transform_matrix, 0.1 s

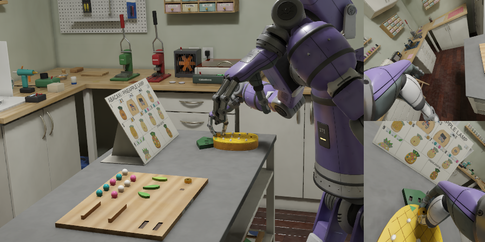R 13 -769 916, -1 -2 -100, 69 -72 1, 18, tips 15 30 124, 23 61 125, 7 63 125, -10 43 55. L 427 234 1281, 0 0 -100, -100 0 0, 96, tips 15 12 123, 21 -106 124, 4 -106 125, -13 -107 122. Base. Camera 954 1235 1569, -35 -90 -26, -93 37 -4
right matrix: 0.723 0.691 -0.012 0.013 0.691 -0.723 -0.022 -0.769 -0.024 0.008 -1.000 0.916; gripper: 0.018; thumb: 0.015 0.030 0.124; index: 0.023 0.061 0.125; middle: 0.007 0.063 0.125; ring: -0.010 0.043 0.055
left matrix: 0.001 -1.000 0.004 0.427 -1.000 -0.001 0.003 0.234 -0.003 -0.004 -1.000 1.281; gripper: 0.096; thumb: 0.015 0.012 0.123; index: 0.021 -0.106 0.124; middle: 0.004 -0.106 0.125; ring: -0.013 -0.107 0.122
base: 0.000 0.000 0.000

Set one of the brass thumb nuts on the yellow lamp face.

right matrix: 0.775 0.632 -0.014 0.014 0.632 -0.775 -0.021 -0.769 -0.024 0.008 -1.000 0.916; gripper: 0.002; thumb: 0.016 0.049 0.118; index: 0.022 0.053 0.122; middle: 0.006 0.054 0.121; ring: -0.010 0.043 0.056
